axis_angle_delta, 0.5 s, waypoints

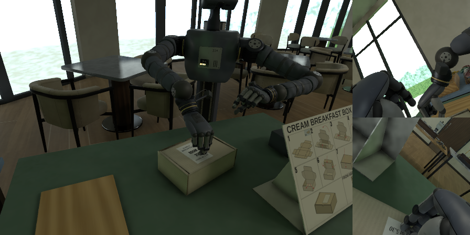R 730 42 887, 10 10 -99, 74 66 14, 0, tips 14 42 120, 23 45 124, 4 45 123, -10 40 64, -21 39 58. L 593 139 1000, 54 -62 -57, -51 30 -81, 8, tips 15 -30 124, 16 -64 126, 6 -43 74, -10 -40 66, -21 -39 60. Base. Camera 1351 63 1311, -88 -17 -44, -21 98 3

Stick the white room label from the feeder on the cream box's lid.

right position: 1.8 -1.7 -2.0; rotation: -1.00 0.04 -0.05 0.4; thumb: 0.6 2.6 -1.2; index: -0.5 -1.4 -0.8; middle: 0.0 -1.2 -0.8; ring: 0.0 0.0 -0.5; little: 0.0 0.0 -0.3
left position: 0.0 0.0 0.0; gripper: 0.9; thumb: 0.0 0.0 0.0; index: 0.0 0.1 0.0; middle: 0.0 0.0 0.0; ring: 0.0 0.0 0.0; little: -0.1 0.0 0.0
base: 0.0 0.0 0.0
